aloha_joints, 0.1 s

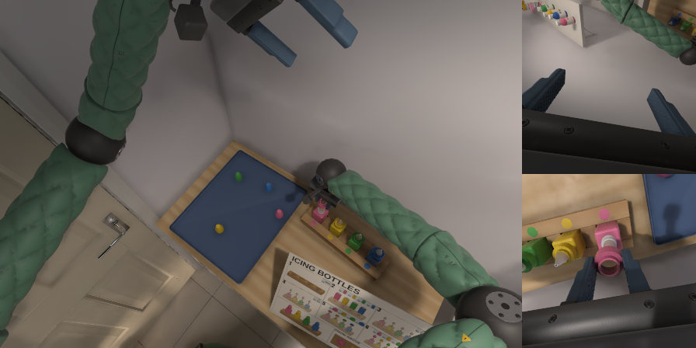R joints 90 51 -114 95 -93 65 -107, 802 -357 167, 0 0 -100, 48 88 0, 34. L joints 91 -5 -35 87 -95 97 -115, 660 -280 912, 0 -75 -67, 42 61 -68, 110. Torso joints 924. Base. Camera 335 -315 1169, 46 17 -87, 25 -97 -6
[1.582, -0.095, -0.607, 1.518, -1.652, 1.687, -2.000, 1.00, 1.562, 0.889, -1.996, 1.650, -1.628, 1.135, -1.866, 0.31, 0.924, 0.000, 0.000, 0.000]

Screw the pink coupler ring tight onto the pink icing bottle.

[1.582, -0.095, -0.607, 1.518, -1.652, 1.687, -2.001, 1.00, 1.558, 0.887, -1.996, 1.646, -1.629, 1.131, -1.867, 0.22, 0.924, 0.000, 0.000, 0.001]
